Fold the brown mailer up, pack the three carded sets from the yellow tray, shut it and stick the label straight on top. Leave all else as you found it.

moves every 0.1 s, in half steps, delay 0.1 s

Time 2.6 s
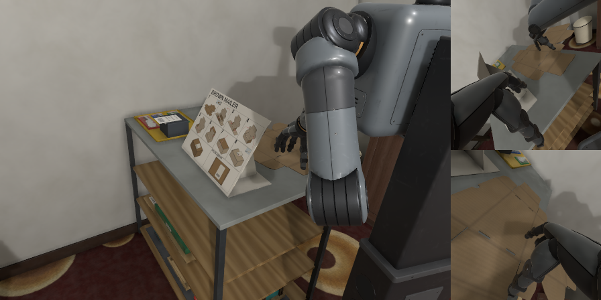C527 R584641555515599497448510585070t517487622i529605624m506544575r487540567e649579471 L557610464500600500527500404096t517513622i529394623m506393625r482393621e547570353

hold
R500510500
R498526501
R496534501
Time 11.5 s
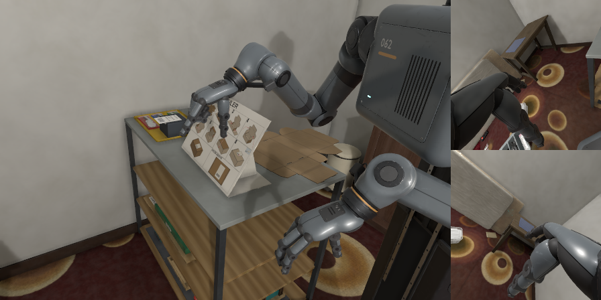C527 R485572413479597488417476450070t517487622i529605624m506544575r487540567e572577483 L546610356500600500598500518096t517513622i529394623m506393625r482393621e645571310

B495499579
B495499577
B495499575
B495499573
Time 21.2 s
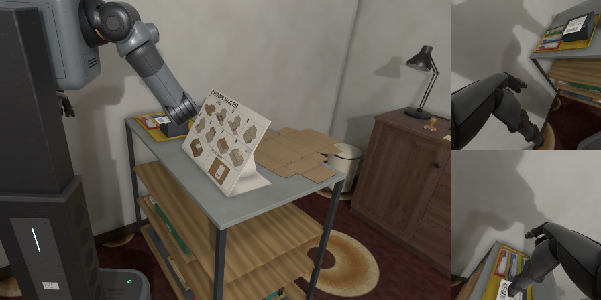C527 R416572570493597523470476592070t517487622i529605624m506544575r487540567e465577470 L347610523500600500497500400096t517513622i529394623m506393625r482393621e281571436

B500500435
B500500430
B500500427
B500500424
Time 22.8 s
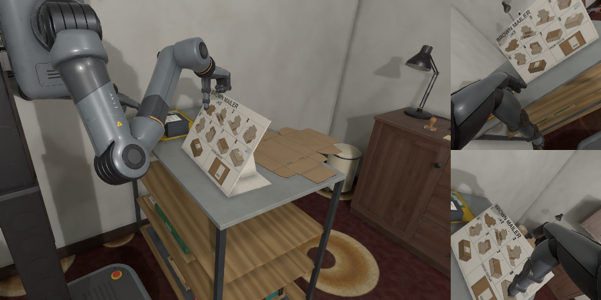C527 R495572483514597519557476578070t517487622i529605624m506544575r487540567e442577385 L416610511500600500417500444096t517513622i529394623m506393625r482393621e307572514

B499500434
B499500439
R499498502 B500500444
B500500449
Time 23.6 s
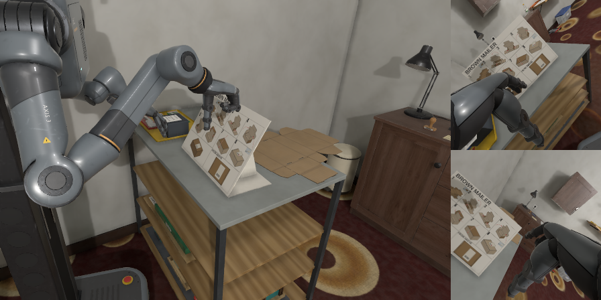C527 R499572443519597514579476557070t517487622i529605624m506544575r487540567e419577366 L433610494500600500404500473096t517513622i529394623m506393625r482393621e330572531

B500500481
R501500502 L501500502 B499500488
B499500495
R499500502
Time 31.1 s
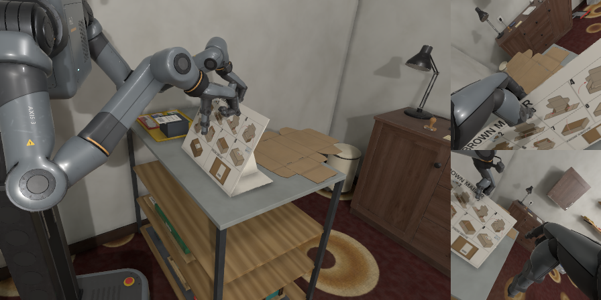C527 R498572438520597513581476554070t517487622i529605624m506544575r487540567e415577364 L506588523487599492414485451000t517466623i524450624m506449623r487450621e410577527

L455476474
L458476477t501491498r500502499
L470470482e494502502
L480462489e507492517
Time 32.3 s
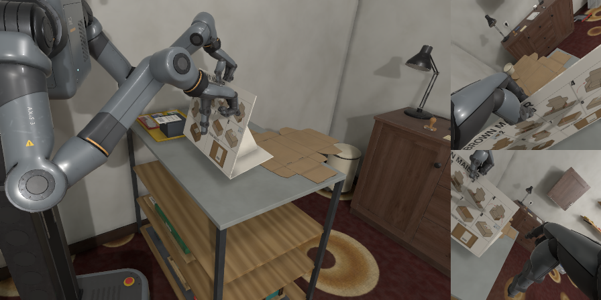C527 R498572438520597513581476554070t517487622i529605624m506544575r487540567e415577364 L500570531490599494414488450000t517466624i524451625m506449624r487450621e412572536

L534488580503500495500
L534488580503498495500
L534488580505498494500
L530490581505500494500
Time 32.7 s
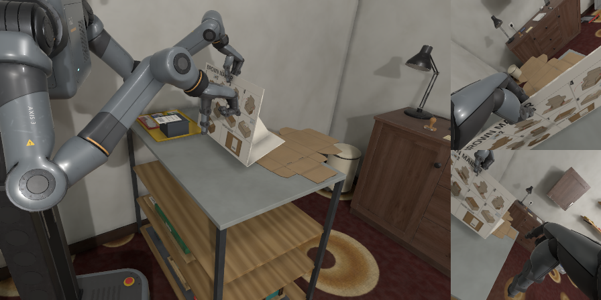C527 R498572438520597513581476554070t517487622i529605624m506544575r487540567e415577364 L508568549493600496414492450000t517466624i524451625m506450624r487450621e415567542

L525490586502500493500
L517492589502500493500
L507494588505498494500
L496496587505498494500
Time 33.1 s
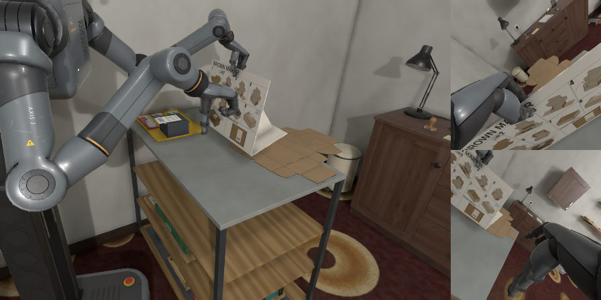C527 R498572438520597513581476554070t517487622i529605624m506544575r487540567e415577364 L513567568497600498414496449000t517466624i524451625m506450624r487450621e416562548

L485496585505498494500
L474500584505498494500
L466502583503500495500
L461502582503500495500t501489496m500502498r500501500
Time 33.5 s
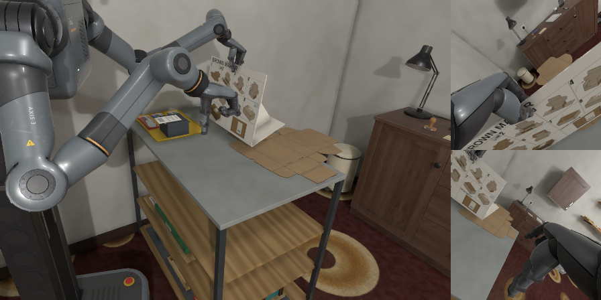C527 R498572438520597513581476554070t517487622i529605624m506544575r487540567e415577364 L510567587500600501414501448000t517466624i524451625m506450624r487450621e411561553

L458504579505498494500
L458504577505498494500
L456504577503498495500
L456504577503498495500
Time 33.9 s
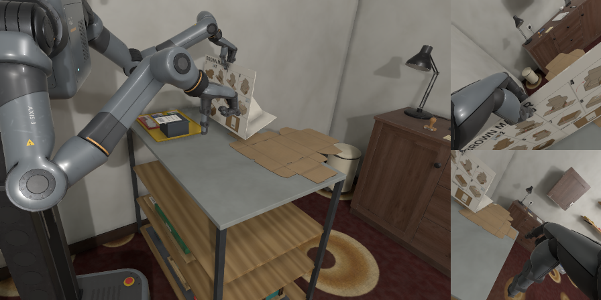C527 R498572438520597513581476554070t517487622i529605624m506544575r487540567e415577364 L501568605504600503415505448000t516466623i524451625m506450623r487450622e404561558

L456504577
L456506579503498497500
L458504577505498494500
L456504577
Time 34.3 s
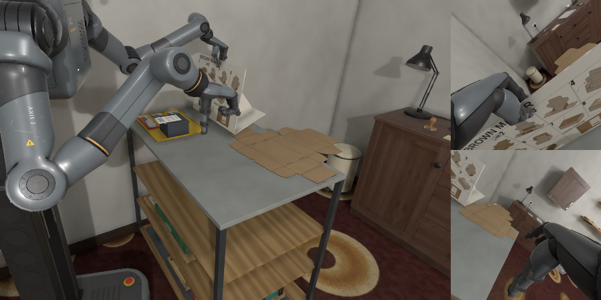C527 R498572438520597513581476554070t517487622i529605624m506544575r487540567e415577364 L492570623507600505416508447000t516466623i524451625m506450623r487450622e399559562

L456504577503500495500
L457502575505498494500
L463510567503498495500
L472518554503498495500
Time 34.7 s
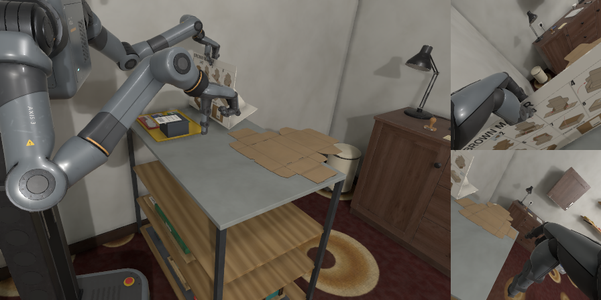C527 R498572438520597513581476554070t517487622i529605624m506544575r487540567e415577364 L483572640510599507417512446000t516466623i524451625m506450623r487450622e396555566

L483528534505500494500
L494536514
L502536506503500497500
L505532503
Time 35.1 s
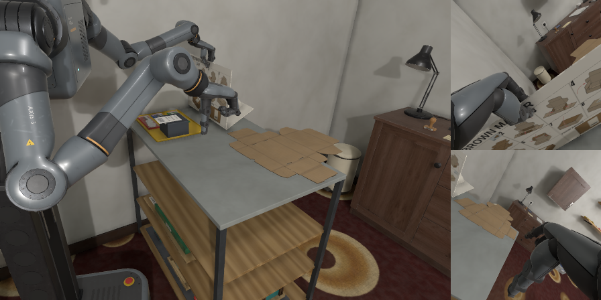C527 R498572438520597513581476554070t517487622i529605624m506544575r487540567e415577364 L480579647513599508417516447000t516466623i524451625m506450623r487450622e395556566

L513526509
L523520516
L531528520500500500500
L536534525
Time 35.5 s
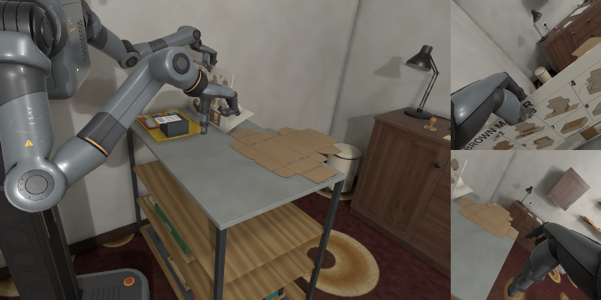C527 R498572438520597513581476553070t517487622i529605624m506544575r487540567e415577364 L484582649515598510417518447000t516466623i524450625m506450623r487450622e401552566

L534540524501500498500
L529544521504500493500
L526548519505500490500i499509497m500501500r500504498
L524552518506500492500t501491498i499508497r500503499
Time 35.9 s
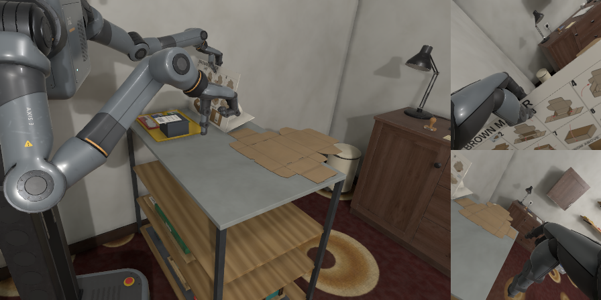C527 R498572437520597513581476553070t517487622i529605624m506544575r487540567e415577364 L492584654519597512418522447003t516467623i524446626m506450623r487449622e410544567

L513550511503500495500t501497500i500505499r500501500
Lt501500500i500504499m500500499r500499500
L498542501t500499500i500504499m500498500r500498500
Lt501499499i500503499m500497500r500497500
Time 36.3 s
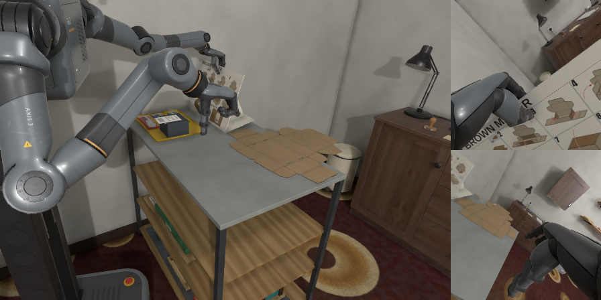C527 R498572437520597513581476553070t517487622i529605624m506544575r487540567e415577364 L495587656522597514419526447010t515472624i525441627m506450623r487449622e413542566

Lt501498499i500502499m500496500r500497500
Lt501501499i500498498m500492500r499493500
Lt501506499i501487496m500486501r498483500
Lt501513499i502481494m500484501r498480500
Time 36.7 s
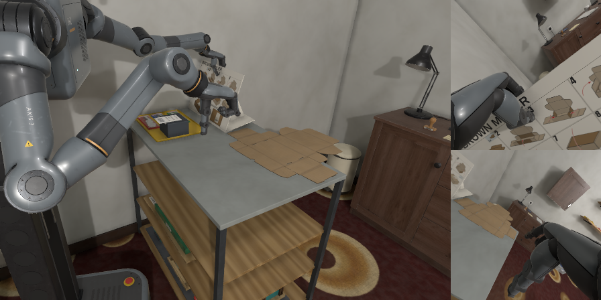C527 R498572438520597513581476553070t517487622i529605624m506544575r487540567e415577364 L494589656521597514419525447016t516474623i525440627m506443623r487443622e413543566

Lt501510500i502480495m500487501r499487499
Lt500503500i501487497
Lt500497501i500499502r500499499
R499500496 L501498498t500496500i499506503
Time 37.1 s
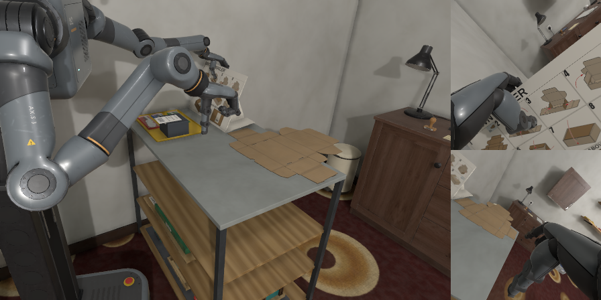C527 R498572438520597513581476554070t517487622i529605624m506544575r487540567e415577364 L494591656522597514419526447044t517483623i527419621m506428624r485427621e412543566

Lt500497500i499508503
Lt500498500
Li500504501
hold
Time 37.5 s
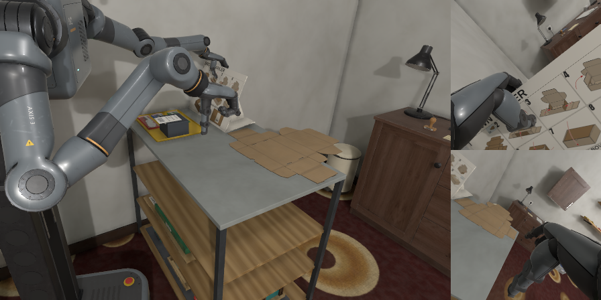C527 R498572438520597513581476554070t517487622i529605624m506544575r487540567e415577364 L495591656522597514419526447037t517480623i526426624m506427624r485426621e413543566

R498500501 L496498499i500503500
hold
Lt500506500i500495500m500494500r500495500
Lt500512500i501487500m500488500r499489500
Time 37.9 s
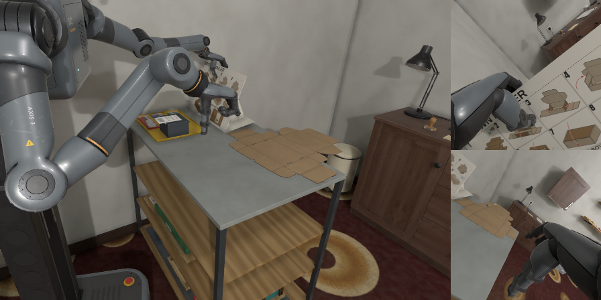C527 R498572438520597513581476554070t517487622i529605624m506544575r487540567e415577364 L494591656522597514419526447036t517480623i526428625m506427624r485426621e412543566

Lt500516500i502479499m500484500r499484500
L500500500t500518500i502475498m500483500r498483500
Lt500518500i502476497m500483500r499486500
Lt500517498i502477494m500483500r498483500
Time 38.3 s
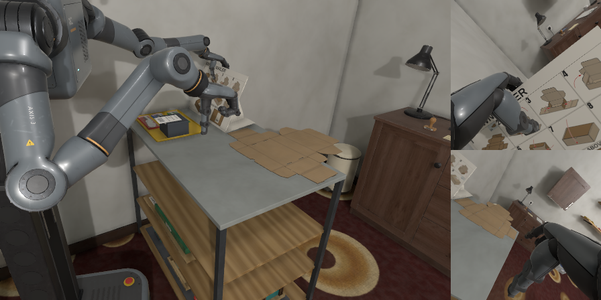C527 R498572438520597513581476554070t517487622i529605624m506544575r487540567e415577364 L494591656522597514419526447078t517499624i528401624m506408625r483407621e413543566

Li502486494m500488500
Li500498499
Li499507504r500498500
Li499509505r500499500
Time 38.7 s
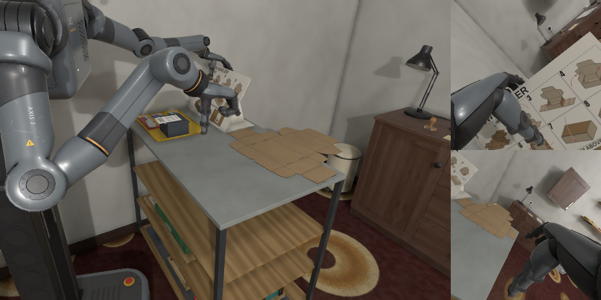C527 R498572438520597513581476554070t517487622i529605624m506544575r487540567e415577364 L494591656522597514419526447096t517512622i530386619m506393625r482393621e413543566

hold
Li499506503r500501500
Li499506502
hold
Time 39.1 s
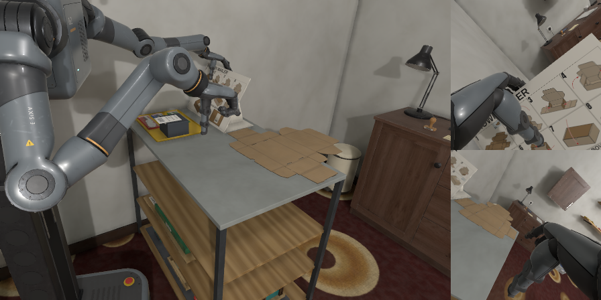C527 R498572438520597513581476554070t517487622i529605624m506544575r487540567e415577364 L495590656522596514419526447096t517513622i529393623m506393625r482393621e412543566

hold
hold
Li500503501
hold
Li500504501
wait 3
Li500504501
Li499505501
Li499506502
Li499507502
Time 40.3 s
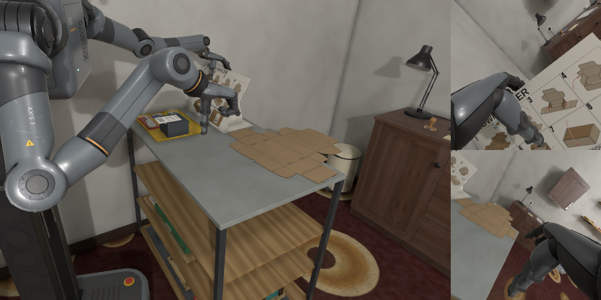C527 R498572438520597513581476554070t517487622i529605624m506544575r487540567e415577364 L495591656522596514419526447096t517512622i529397623m506393625r482393621e412543566

Li499508502
Li499509502
hold
Li499506502
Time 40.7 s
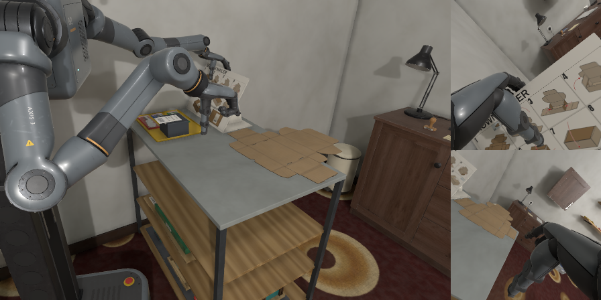C527 R498572438520597513581476554070t517487622i529605624m506544575r487540567e415577364 L494591656522596514419526447096t517512622i528402625m506393625r482393621e412543566

hold
Li500505501
Li500504501
Li500502500
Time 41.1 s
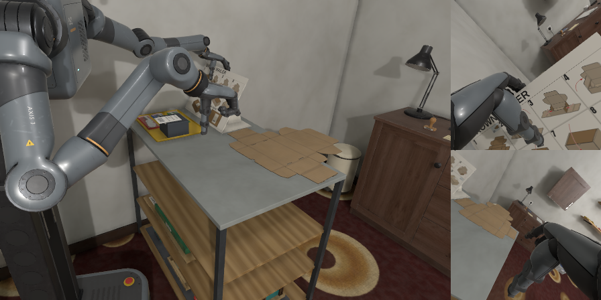C527 R498572438520597513581476554070t517487622i529605624m506544575r487540567e415577364 L494591656522597514419526447096t517512622i528406626m506393625r482393621e412543566

Li500501500
Li500500499
Li500499500
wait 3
Li500500499
Li500499500
Li501495499
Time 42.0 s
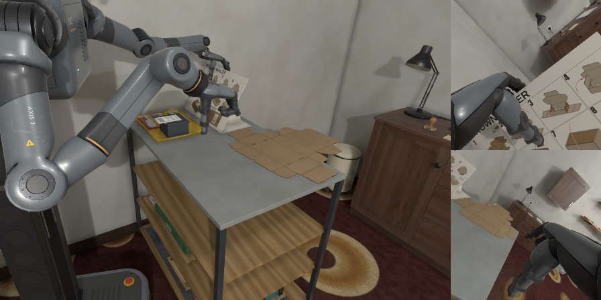C527 R498572438520597513581476554070t517487622i529605624m506544575r487540567e415577364 L494591656522597514419526447096t517512622i528404626m506393625r482393621e412543566

Li501491498
Li501492498
hold
hold
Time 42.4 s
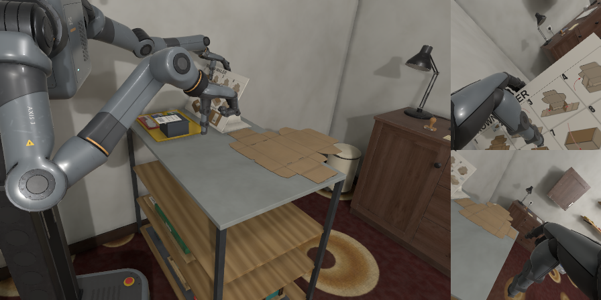C527 R498572438520597513581476554070t517487622i529605624m506544575r487540567e415577364 L494591656522597514419526447096t517513622i529394623m506393625r482393621e412543566

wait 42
L498472494
L497444490
L496438485
L499446475
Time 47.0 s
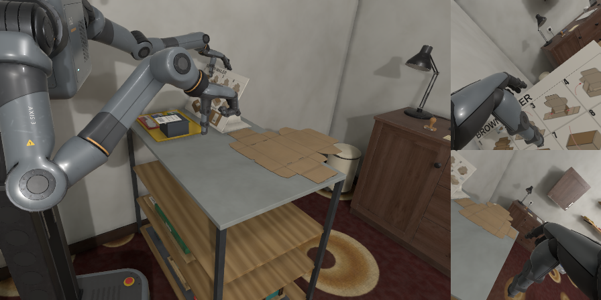C527 R498572438520597513581476554070t517487622i529605624m506544575r487540567e415577364 L494583655522597514419526447096t517513622i529394623m506393625r482393621e408547566

L507460452
L517470429
L522476410
L523478400
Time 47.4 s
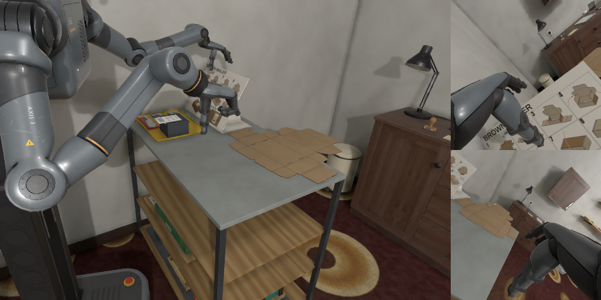C527 R498572438520597513581476554070t517487622i529605624m506544575r487540567e415577364 L496575643522597514419526447096t517513622i529394623m506393625r482393621e402556563

L522478396
L522478398
L525480399
L525482399498502501500
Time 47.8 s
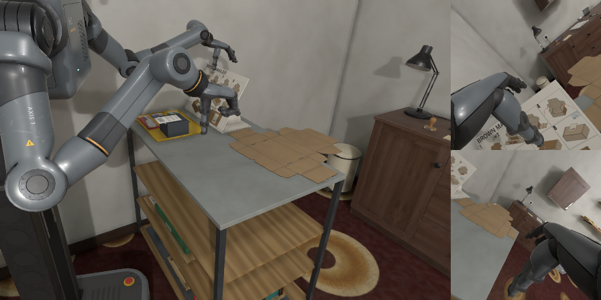C527 R498572438520597513581476554070t517487622i529605624m506544575r487540567e415577364 L500570620522596515419526447096t517513622i529394623m506393625r482393621e400565556

L525486399499506504500
L525490401500512508500
L525492407499518511500
L526496411498524515500
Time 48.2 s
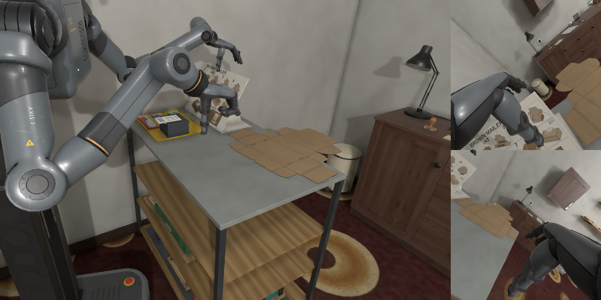C527 R498572438520597513581476554070t517487622i529605624m506544575r487540567e415577364 L506567599519597514415523452096t517513622i529394623m506393625r482393621e403568551

L529500413499526517500
L529500413500526515500
L529502413498526515500
L529500413499526517500
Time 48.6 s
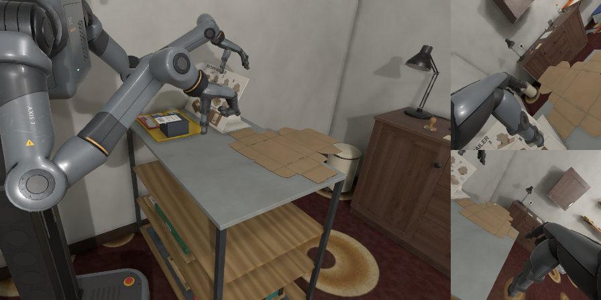C527 R498572438520597513581476554070t517487622i529605624m506544575r487540567e415577364 L511567579510599511406513470096t517513622i529394623m506393625r482393621e409566549

L531500412501524516500
L533500411500524515500
L533500413498524515500
L533500413498524515500
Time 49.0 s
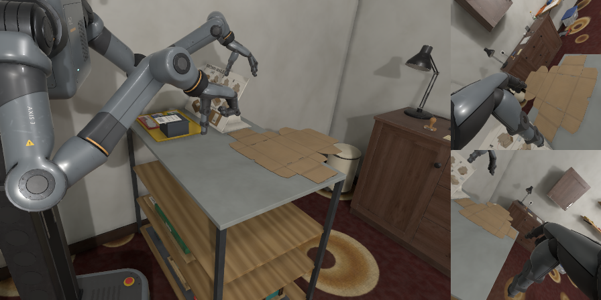C527 R498572438520597513581476554070t517487622i529605624m506544575r487540567e415577364 L518567559500599510401501488096t517513622i529394623m506393625r482393621e418563546

L535500411500526515500
L532500418500524515500
L519500451500514508500
L506500484
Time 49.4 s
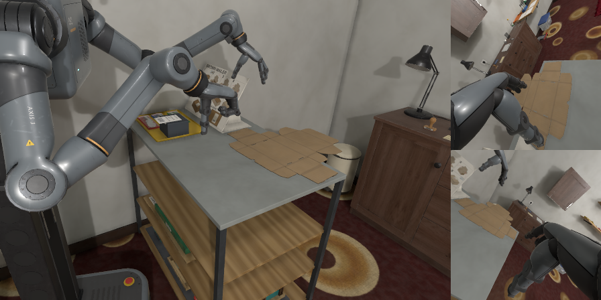C527 R498572438520597513581476554070t517487622i529605624m506544575r487540567e415577364 L524567541490599511401489506096t517513622i529394623m506393625r482393621e426558541

hold
hold
hold
hold
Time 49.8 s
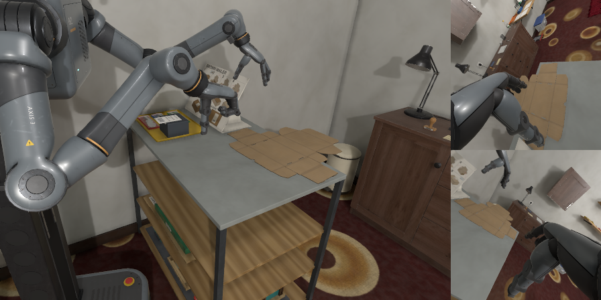C527 R498572438520597513581476554070t517487622i529605624m506544575r487540567e415577364 L524567541490599511401490507096t517513622i529394623m506393625r482393621e426558541

hold
hold
R500506500e500506500 L498506501e498504507
R500516500e500518500 L498516501e498514507
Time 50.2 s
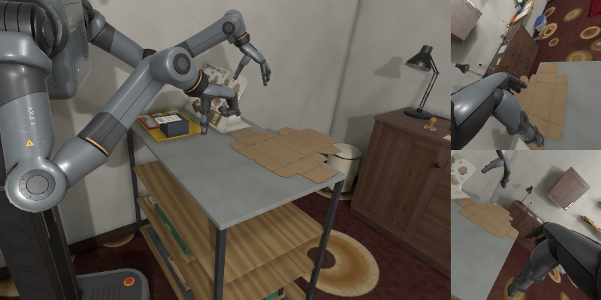C527 R498572438520597513581476554070t517487622i529605624m506544575r487540567e415578364 L525567541490599511401490506096t517513622i529394623m506393625r482393621e426558541

R500528500e500530500 L500528500e501528502
R500538500e500538500 L500538500e502538499
R500546500e498542499 L500546500e499544498
R500554500e494542500 L500554500e498546499
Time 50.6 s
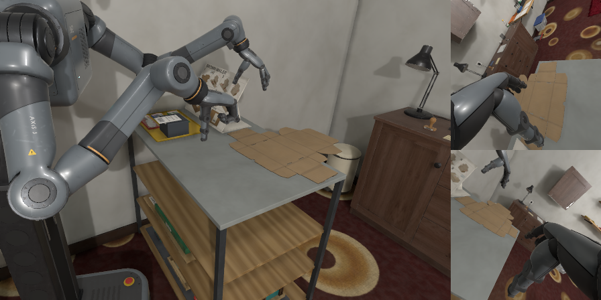C527 R498580438520597513581476554070t517487622i529605624m506544575r487540567e415585364 L524574541490599511401490506096t517513622i529394623m506393625r482393621e426566541

R500548500e496542499 L500546500e498542501
R498540501e500542500 L500540500e500540500
R500538500e502540499 L500538500e502540499
R500540500e500540500 L500540500e500540500
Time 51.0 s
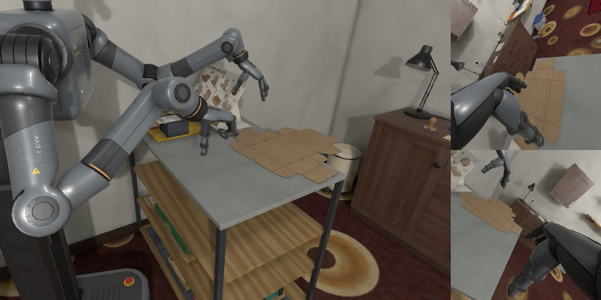C527 R498590438520597513581476554070t517487622i529605624m506544575r487540567e414595364 L524584541490599511401490506096t517513622i529394623m506393625r482393621e426576541

R500542500e498540501 L500542500e500540500
R500538500e500540500 L500538500e500540500
R500540500e500540500 L498540501e500540500
R500538500e500540500 L500538500e500540500
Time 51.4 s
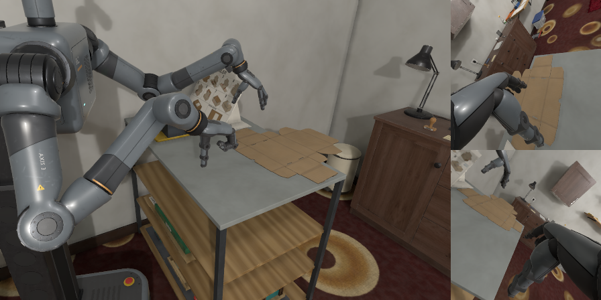C527 R498599438520597513581476554070t517487622i529605624m506544575r487540567e414603364 L525593541490599511401490506096t517513622i529394623m506393625r482393621e425585541

R500538500e500540500 L500538500e500540500
R500540500e500540500 L500540500e500540500
R500538500e502540499 L500536500e500538500
R498540501e500540500 L500538500e500540500
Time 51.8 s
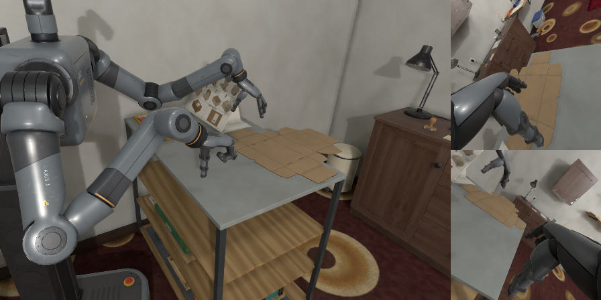C527 R498608438520597513581476554070t517487622i529605624m506544575r487540567e414612364 L525602541490599511401490506096t517513622i529394623m506393625r482393621e425593541

R500536500e502540499 L500538500e500540500
R500540500e500540500 L500542500e500540500
R500540500e500540500 L500540500e500540500
R500538500e500540500 L500538500e500540500
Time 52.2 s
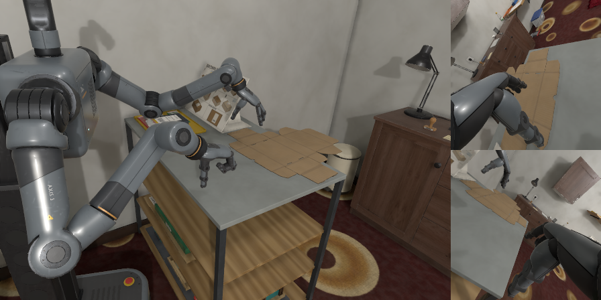C527 R498617438520597513581476554070t517487622i529605624m506544575r487540567e414621364 L525611541490599511401490506096t517513622i529394623m506393625r482393621e425602541

R500534500e502540499 L500534500e502538499
R500528500e506538500 L499528498e504536501
R500518500e506528500 L498518499e502524501
Re502512499 L498506501
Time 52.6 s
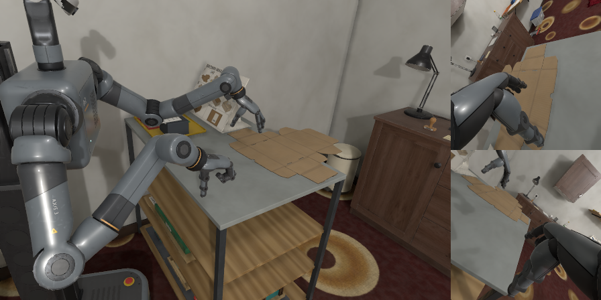C527 R498624438520597513581476554070t517487622i529605624m506544575r487540567e415629364 L525618541490599511401490506096t517513622i529394623m506393625r482393621e426610541

hold
hold
hold
R500502500
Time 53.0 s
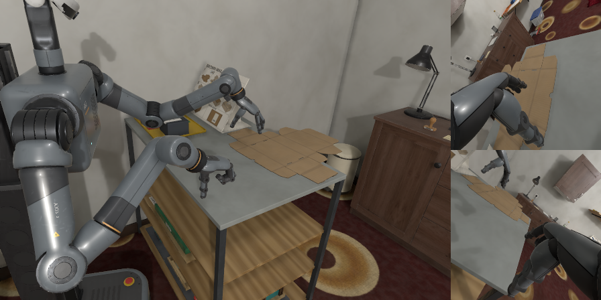C527 R498624438520597513581476554070t517487622i529605624m506544575r487540567e415629364 L524618541490599511401490506096t517513622i529394623m506393625r482393621e426610542

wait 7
Lm500501500
Lm500517499r501508501
Lm500544488r503538497
Li500501500m500556464r505562472
